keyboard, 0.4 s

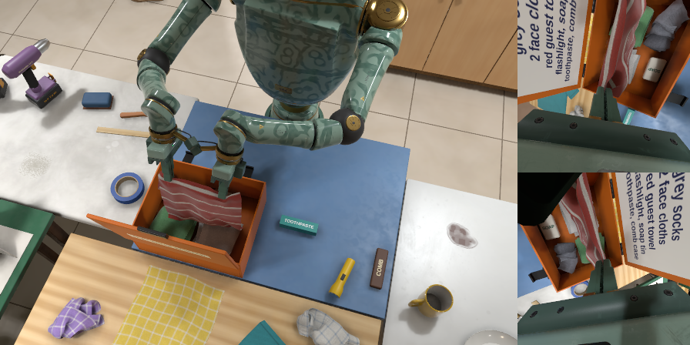R -261 1066 571, -5 91 -40, -25 -40 -88, 2. L -117 1088 528, -18 91 -37, 25 41 88, 2. Base. Camera 1368, -2 88 48, 100 2 0

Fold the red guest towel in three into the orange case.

R> a4 f12 s16 k2 j1 L> a4 f11 s16 k2 j1 x1
